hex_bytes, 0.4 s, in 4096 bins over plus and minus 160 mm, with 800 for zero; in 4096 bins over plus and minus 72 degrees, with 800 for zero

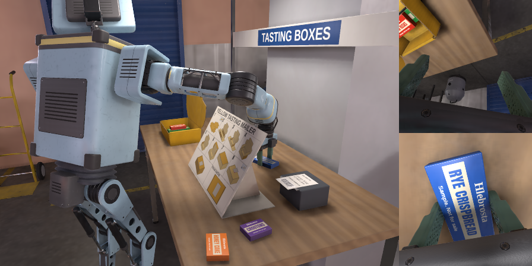R 278 511 1118, 1 100 0, 77 -1 64, 60. L -399 253 1556, 20 90 37, -89 1 46, 95. Base. Camera 1326, -1 31 95, 100 4 0

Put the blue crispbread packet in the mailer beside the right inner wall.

7FF80278F8008008008F4800800800800800800225800800800
